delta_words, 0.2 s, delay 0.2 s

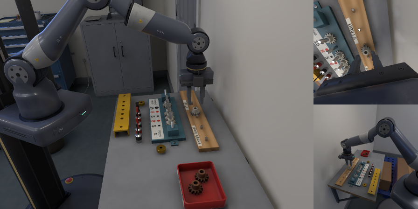R 115 429 753, -1 100 0, 100 1 7, 34. Base. Camera 502, -3 50 87, 100 7 0

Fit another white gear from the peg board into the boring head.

R down 30 B500500500
